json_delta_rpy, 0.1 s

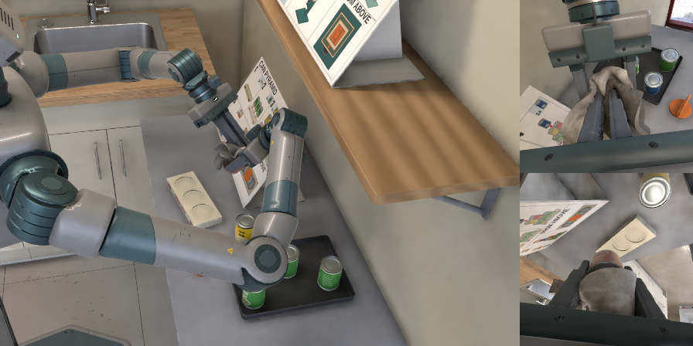R 597 -32 227, -16 60 -78, -88 -45 -16, 58. L 604 -53 275, 38 -57 -73, -90 -42 -14, 9. Base. Camera 6 -1086 1225, 40 64 -65, 87 -49 6

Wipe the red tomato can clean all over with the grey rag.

{"right": {"position": {"x": -0.5, "y": 0.6, "z": 0.2}, "rotation": {"roll": 0.1, "pitch": -0.5, "yaw": 0.4}, "grip": 0.37}, "left": {"position": {"x": -2.8, "y": 6.7, "z": -2.3}, "rotation": {"roll": -1.7, "pitch": -0.8, "yaw": -0.2}, "grip": 0.05}}
